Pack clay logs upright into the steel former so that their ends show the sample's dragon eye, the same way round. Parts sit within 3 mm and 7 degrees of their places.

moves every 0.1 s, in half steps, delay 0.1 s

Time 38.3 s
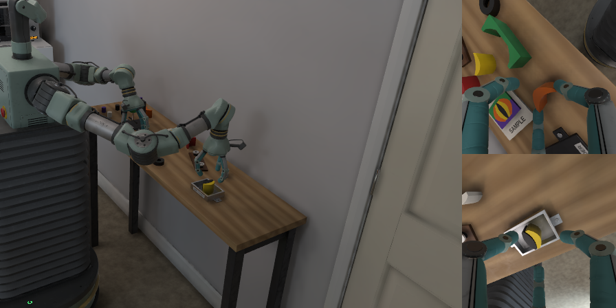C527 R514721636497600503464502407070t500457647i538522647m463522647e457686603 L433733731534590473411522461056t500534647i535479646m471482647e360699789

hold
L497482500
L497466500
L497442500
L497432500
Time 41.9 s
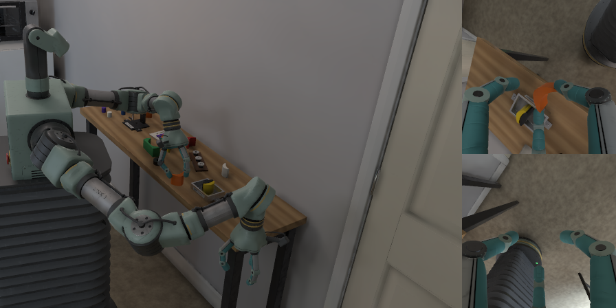C527 R540721512498600503441502419070t500457647i538522647m463522647e476686494 L485718625526590465404522485056t500534647i535479646m471482646e432688701

hold
hold
hold
hold
hold
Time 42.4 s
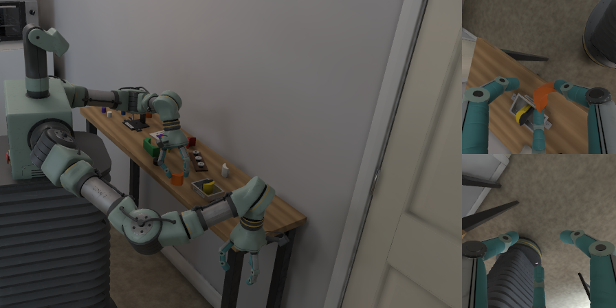C527 R540722511498600503441502419070t500457647i538522647m463522647e476686495 L486718624526590465404522485056t500534647i535479646m471482646e433688700

L517494509
L541490517499498499500
L573486528499496499500
L597488536499494501500
L611494539499492501500e529478461
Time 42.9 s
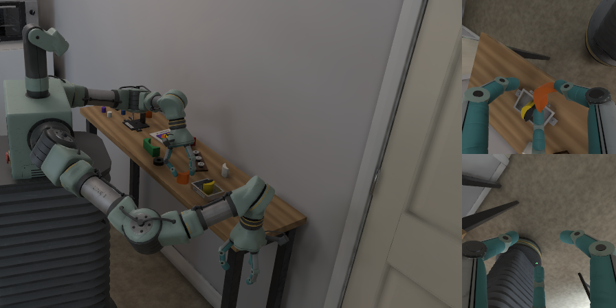C527 R540721511498600503441502419070t500457647i538522647m463522647e476686495 L492717627527590465404522484056t500534647i535479646m471482646e434686699

L606504537499492501500e531490451
L580512529499494499500e527496458
L550514519e518500469
L522510509500498497500
hold
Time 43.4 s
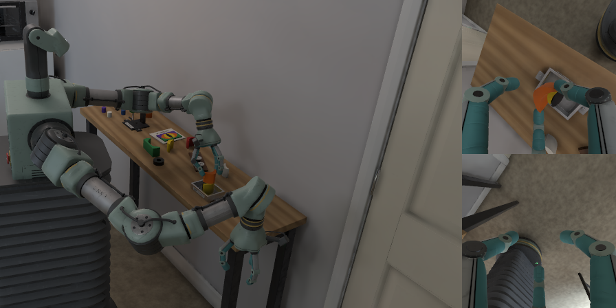C527 R540722511498600503441502419070t500457647i538522647m463522647e476686494 L515719634527590465404521479056t500534647i535479646m471482646e440683690

hold
hold
hold
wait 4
L497508500
L497522500499500501500
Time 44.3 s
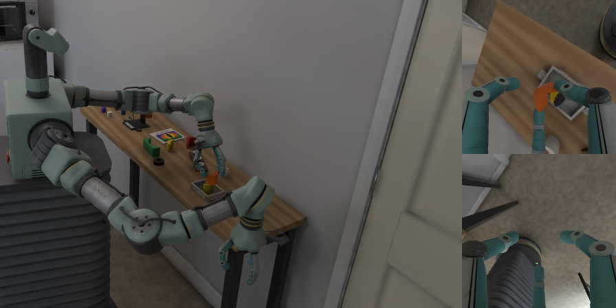C527 R540722511498600503441502419070t500457647i538522647m463522647e476686494 L515720634528590465405521479056t500534647i535479646m471482646e440683690

L497542500
L497552500499500501500
L496548501
L496534504
L494518505
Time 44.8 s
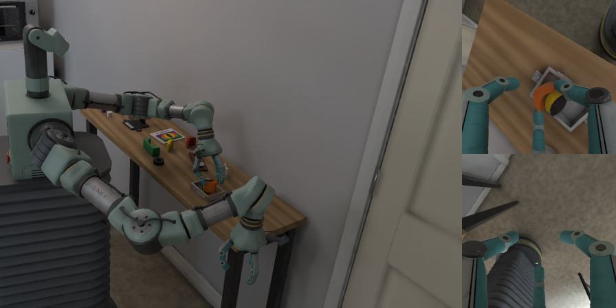C527 R540722511498600503441502419070t500457647i538522647m463522647e476686494 L515730634527590464404520479056t500534647i535479646m471482646e439690690

L496508504
hold
hold
hold
hold
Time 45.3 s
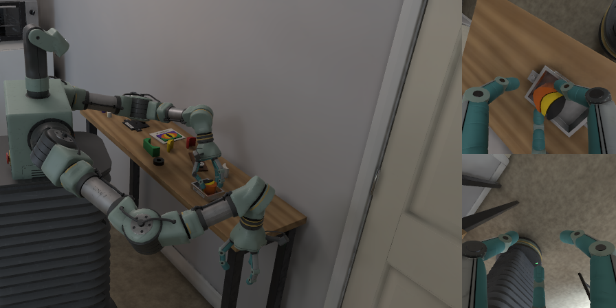C527 R540721511498600503441502419070t500457647i538522647m463522647e476686494 L515732635527590464404520479056t500534647i535479646m471482646e438691690

L497498500t500500499m500501500
Lt500500499
Lt500499500m499500500
L496498501t500501500i502499500m499499500
Lt500502500i503498500m498499500
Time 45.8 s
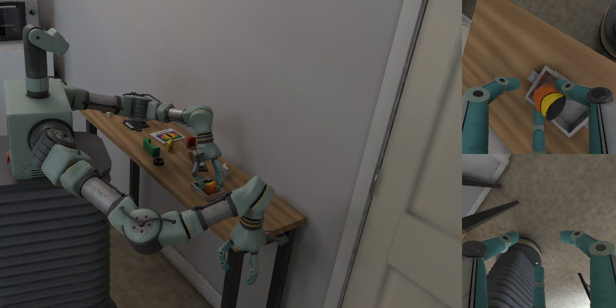C527 R540721511498600503441502419070t500457647i538522647m463522647e476686494 L515732635527590464404520479058t500535647i535479646m470482647e438691690

Lt500504500i504497500m497498500
L497494500t500507500i504498500m494497500
L497488500i501499500
L497476500i499501500
L496464504i498502500
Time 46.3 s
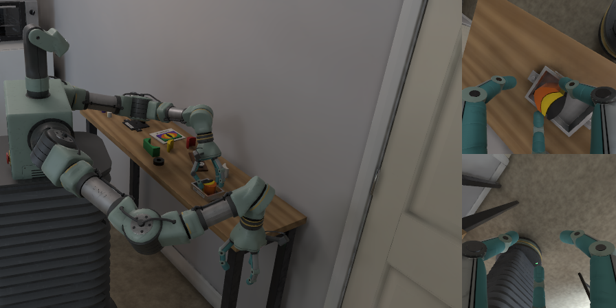C527 R540722511498600503441502419070t500457647i538522647m463522647e476686494 L515731635527590464404520479070t500542646i539477646m465479647e438690690

L488450514499496499500e498484510
L479444528497494497500m499500500
L460452551493488496500
L447466575493484493500
L433484593492478491500
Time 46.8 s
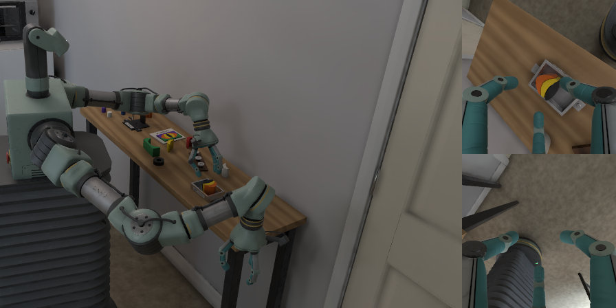C527 R540722511498600503441502419070t500457647i538522647m463522647e476686494 L509720643532588464407522471070t500543646i538479647m463478647e433688700

L428494601490476490500
L425500604490476490500e400542583
L426502605492476488500e394540575
L426502605493476490500e390536567
L426502605493476490500
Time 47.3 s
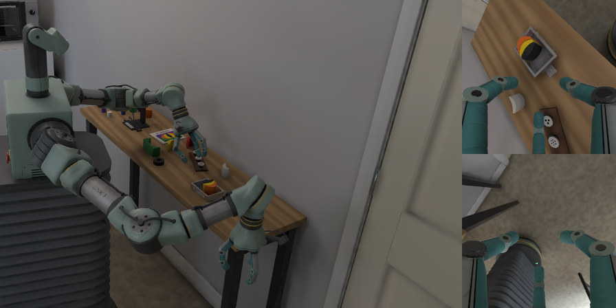C527 R540721511498600503441502419070t500457647i538522647m463522647e476686494 L493720668547582466417528452070t500543646i538479647m463478647e408696721

L425502604493476487500
L425500604493476487500
L423502605493476487500
L426500605495476489500
L426502605496474487500e373502523
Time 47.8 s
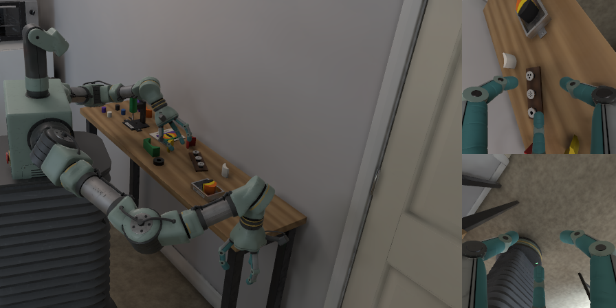C527 R540721512498600503441502419070t500457647i538522647m463522647e476686495 L477721692561575472431532435070t500543646i538479647m463478647e378699732

L427502604496474487500e375496516
L429502597496476487500e382488509
L438500586498480489500
L451500565499486490500
L468500544500490494500
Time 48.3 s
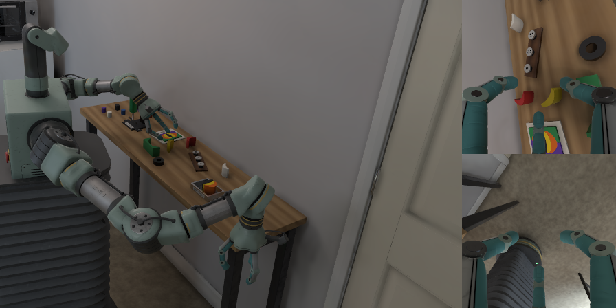C527 R540721512498600503441502419070t500457647i538522647m463522647e476686495 L463721713571568482446536424070t500543646i538479647m463478647e356697735

L484500524500494497500
hold
hold
hold
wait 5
L506508497
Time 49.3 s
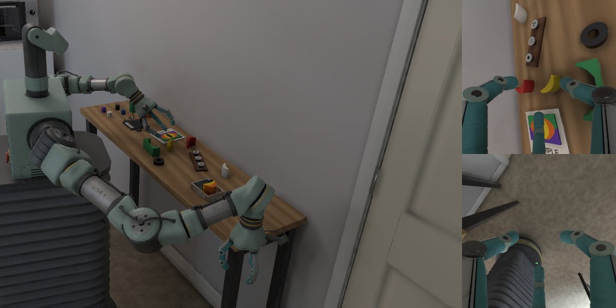C527 R540721512498600503441502419070t500457647i538522647m463522647e476686495 L461721717573567484449537422070t500543646i538479647m463478647e349694735

L514518495
L529532492
L538540491
L538540491
L530534491
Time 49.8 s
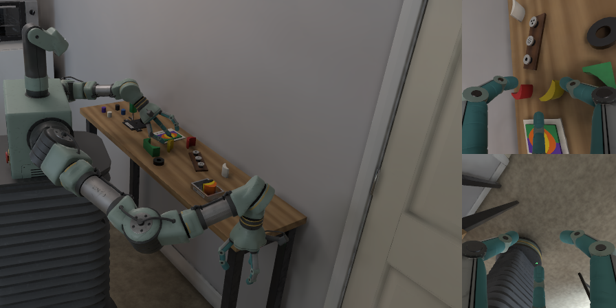C527 R540721512498600503441502419070t500457647i538522647m463522647e476686495 L467728716573567484449537422070t500543646i538479647m463478647e354699734

L517522495
L509512497
hold
hold
L500498500
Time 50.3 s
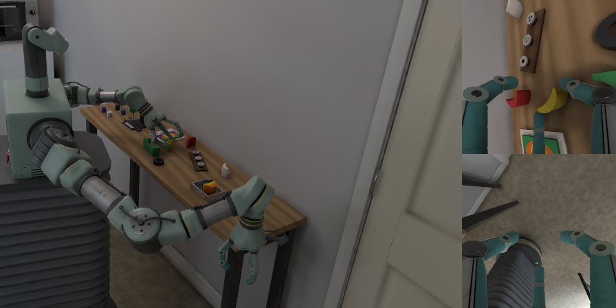C527 R540721512498600503441502419070t500457647i538522647m463522647e476686495 L470732715573567484449537422070t500543646i538479647m463478647e358703732

hold
hold
Lt500491500m507505500
hold
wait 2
Lt500498500m503501500
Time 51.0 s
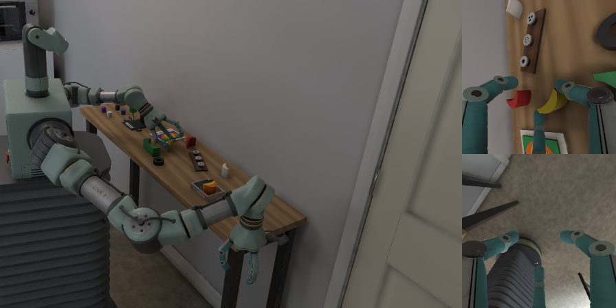C527 R540721512498600503441502419070t500457647i538522647m463522647e476686495 L471732715573567484449537422060t500535647i538479647m469482647e358703732

Lt500497500m505502500
Lt500496500m506503499
Lt500495500m506504499
Lt500495499m505506498
Lt500495498m504507497
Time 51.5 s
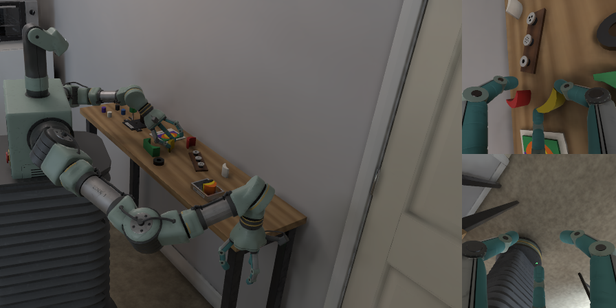C527 R540721512498600503441502419070t500457647i538522647m463522647e476686495 L471732715573567484449537422058t500534647i538479647m471481647e358703732

hold
hold
hold
L497478500
L499458499
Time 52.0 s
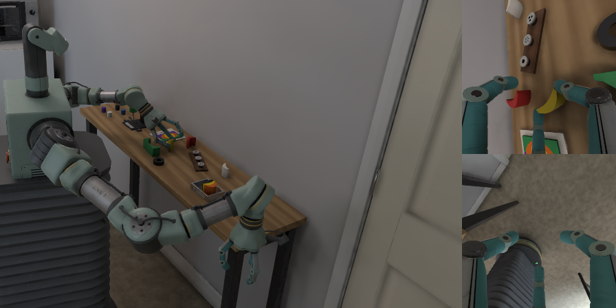C527 R540721512498600503441502419070t500457647i538522647m463522647e476686495 L470732715573567484449537422058t500534647i538479647m471482646e358703732

L502428493500502500500
L508416482500506500500
L523426457499512501500
L538450429500518503500
L551476405500524503500
